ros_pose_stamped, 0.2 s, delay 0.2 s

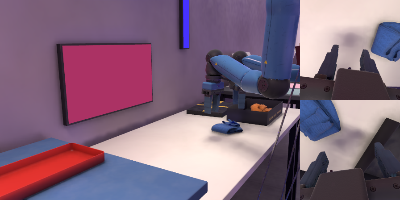R 350 -175 113, 1 0 -100, 58 -82 0, 94. L 381 64 127, 5 2 -100, -18 -98 -3, 45. Base. Camera -141 1178 403, 60 -78 -18, -79 -61 -3
right_pose: {position: {x: 0.3504, y: -0.1751, z: 0.1135}, orientation: {x: 0.953, y: 0.304, z: 0.003, w: 0.001}}
right_gripper: {position: 0.0940}
left_pose: {position: {x: 0.3813, y: 0.0643, z: 0.1266}, orientation: {x: -0.996, y: 0.088, z: -0.023, w: 0.011}}
left_gripper: {position: 0.0451}
base: {forward: 0.0000, left: 0.0000, turn_left: 0.000}

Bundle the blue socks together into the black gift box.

right_pose: {position: {x: 0.3404, y: -0.1142, z: 0.1061}, orientation: {x: 0.901, y: 0.434, z: 0.000, w: 0.000}}
left_pose: {position: {x: 0.3953, y: 0.1252, z: 0.1389}, orientation: {x: -1.000, y: 0.001, z: -0.026, w: -0.010}}
base: {forward: -0.0001, left: 0.0000, turn_left: 0.000}
